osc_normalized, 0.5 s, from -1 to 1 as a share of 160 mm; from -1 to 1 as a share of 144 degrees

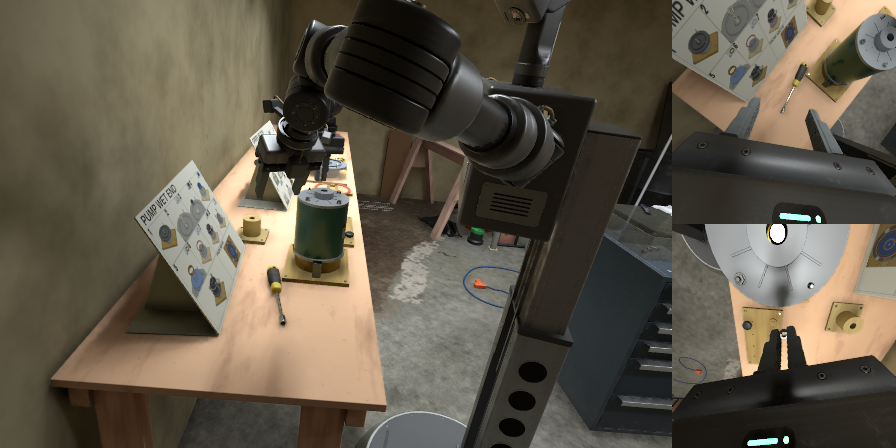R 522 -131 229, 0 0 -100, 82 57 0, 10. L 476 284 318, 35 -35 -87, -71 -71 0, 65. Base. Camera 179 981 575, 23 -89 -39, -95 -29 10

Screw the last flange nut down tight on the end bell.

[0.036, 0.300, 0.049, -0.001, 0.001, 0.136, 0.87, 0.000, 0.000, 0.000, 0.000, 0.000, 0.000, -0.18, 0.000, 0.000, 0.000]
